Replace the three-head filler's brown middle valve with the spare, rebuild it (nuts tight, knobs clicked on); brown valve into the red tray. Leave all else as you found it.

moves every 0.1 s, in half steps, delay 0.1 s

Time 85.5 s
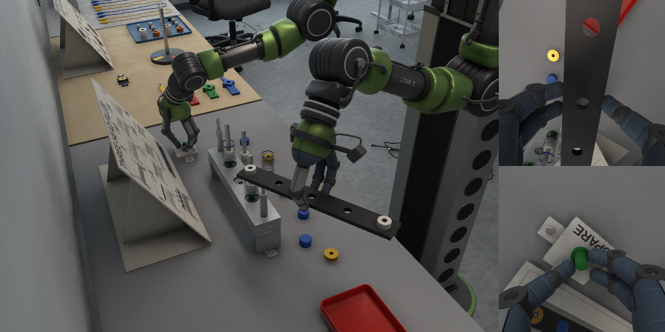C537 R445680521507600497592492462012t500485645i512514646m488514646e536602546 L522634405500600500439500421035t500527645i512475646m488475646e606608453

Rt500504500i500496500m500496500
Rt500499500i500501500m500496500
Rt500499500m500496500
Rm500496500
Rm500496500
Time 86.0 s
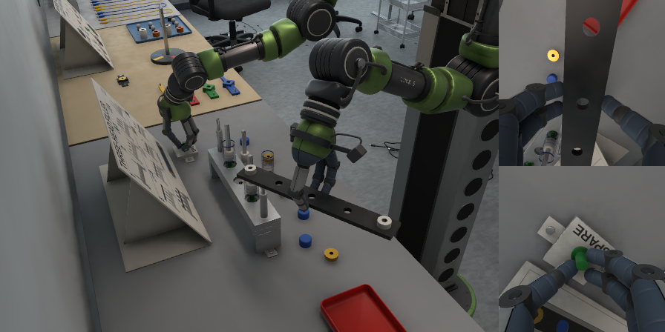C537 R445680521507600497592492462006t500487646i512513647m488508646e536602546 L522634405500600500439500421035t500527645i512475646m488475646e606608453

Rt500503499i500497499m500499499
Rt500505498i500496499m500499499
Ri500496499
Ri500496499
hold
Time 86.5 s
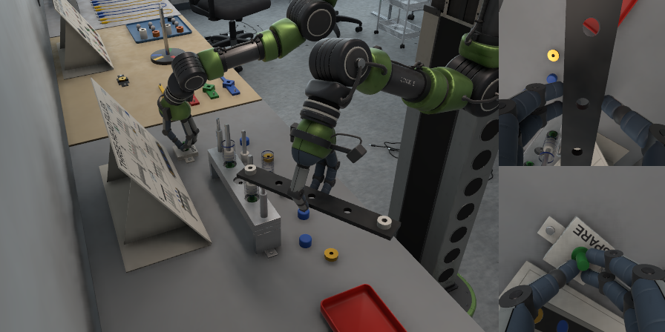C537 R445680521507600497592492462002t500490645i512513646m488505646e536602546 L522634405500600500439500421035t500527645i512475646m488475646e606608453

hold
R502488500
R502480500
R502474500
R502476500
R502482500
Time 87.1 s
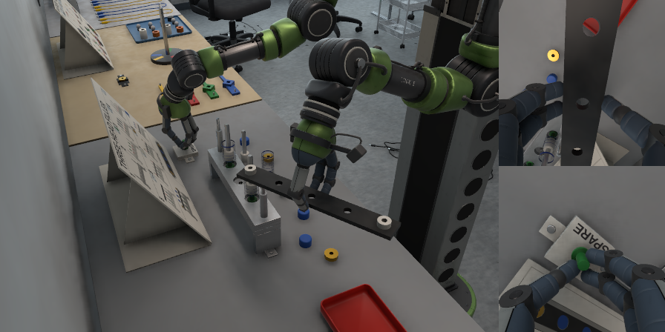C537 R445678521507600497592492462002t500490645i512513647m488505646e537603546 L522634405500600500439500421035t500527645i512475646m488475646e606608453

hold
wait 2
R502498502
hold
R502494500
R499476490
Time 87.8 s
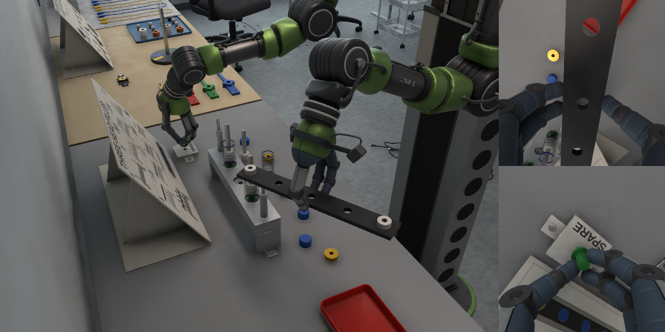C537 R445676521507600497592492462002t500490645i512513647m488505646e537603546 L522634405500600500439500421035t500527645i512475646m488475646e606608453

R495454473
R487436440500498500500
R485426407500496500500
R489428380500494498500 Li500509498m500511497
R497434365500492498500
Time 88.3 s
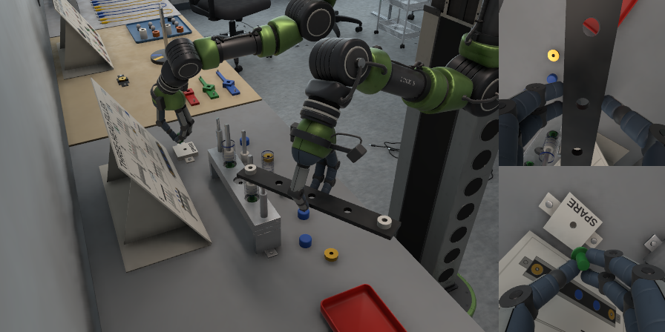C537 R443667512507600497593492463002t500490645i512513647m488505646e535602543 L522633405500600500439500421035t500527645i512475646m488475646e606608453

R511442358500492496500
R526448358502490498500
R545452361500490498500t500502500i500495498
R563458365500490498500
R584464375500490496500
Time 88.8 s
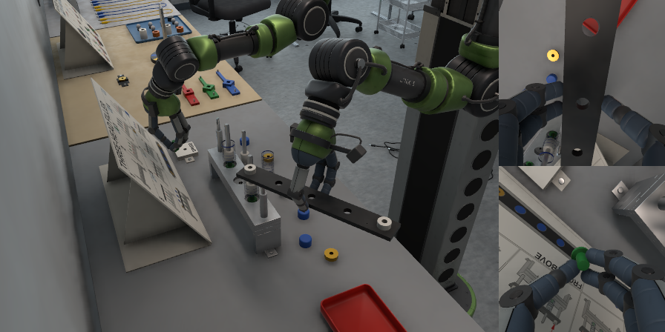C537 R446657486509600499595491469002t500489645i512512646m488505646e529597532 L522634405500600500439500421035t500527645i512475646m488475646e606608453

R601470385500490496500
R617478402500490496500
R627484417500492496500
R639494435500492496500
R639502451500492496500
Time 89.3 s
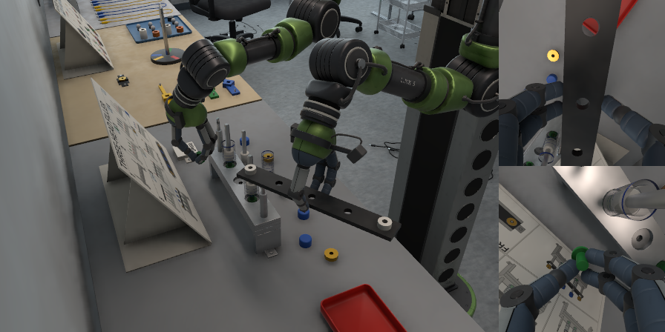C537 R466653465511599500596490474002t500489645i512512646m488505646e535597525 L522634405500600500439500421035t500527645i512475646m488475646e606608453

R623514467
R599526482500494498500
R563534492
R534538498
R514530502
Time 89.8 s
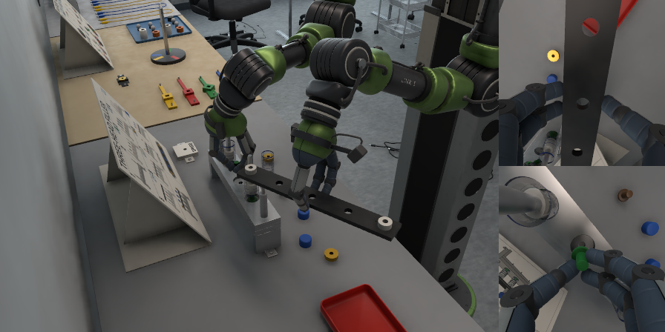C537 R486656460512599501597489478002t500489645i512512646m488505646e545601526 L522634405500600500439500421035t500527645i512475646m488475646e606608453

hold
hold
hold
hold
R502506500497500506500
R502512500495500511500
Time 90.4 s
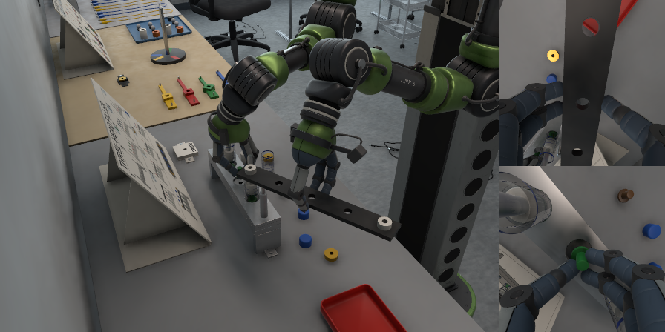C537 R487659460512599501597488478002t500489645i512512646m488505646e546601527 L522634405500600500439500421035t500527645i512475646m488475646e606608453

R502520500
R502522502497500510500
R502518502
hold
hold
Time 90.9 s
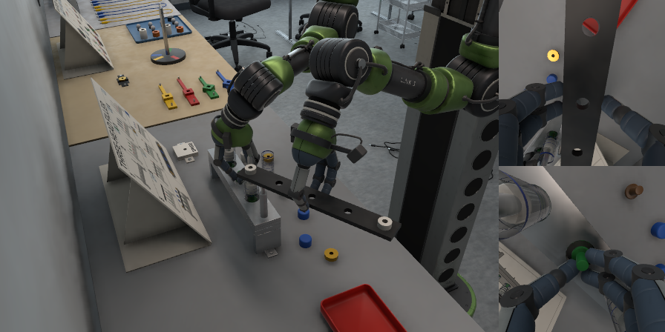C537 R487663459506600499597494478002t500489645i512512646m488505646e548602529 L522634405500600500439500421035t500527645i512475646m488475646e606608453

hold
hold
R502498502i500497499m500499500
R502496502t500501500i500499500m500499500
Rt500499500i500501500m500501500
Rt500498500i500502500m500503500
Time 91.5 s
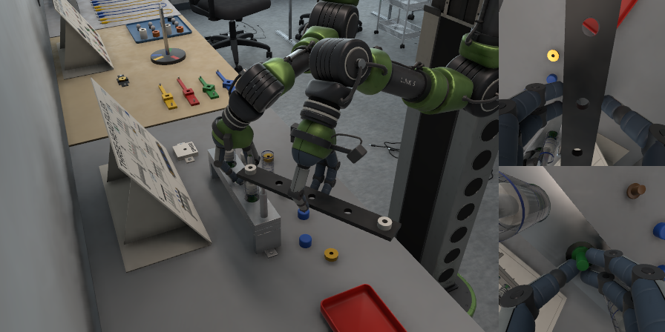C537 R487663459506600499597494478003t500489646i512513647m488505646e548602529 L522634405500600500439500421035t500527645i512475646m488475646e606608453

R502496502t500496500i500503500m500505500
Rt500495500i500504500m500505500
Rt500492500i500507500m500511501
Ri500504500m500510501
Rm500508501
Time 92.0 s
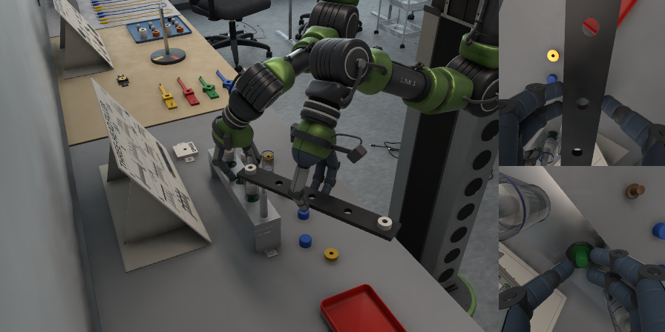C537 R487663459506600499597494478017t500482646i512518647m488514646e548602529 L522634405500600500439500421035t500527645i512475646m488475646e606608453

hold
Rt500497500i500503500m500505500
Rt500490500i500511500m500511500
Ri500510500
hold
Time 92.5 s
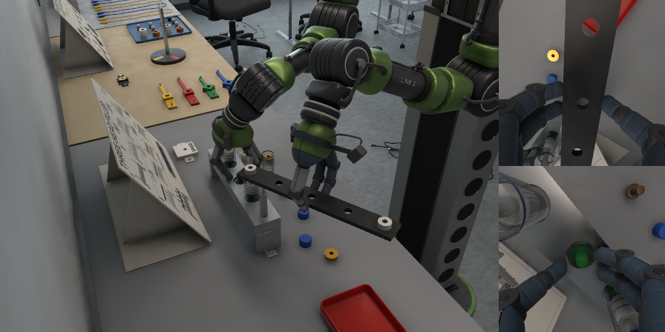C537 R487663459506600499597494478038t500472646i512527647m488527647e548602529 L522634405500600500439500421035t500527645i512475646m488475646e606608453

hold
hold
R500494502
R500478502
R504458502
R515444506500502500500
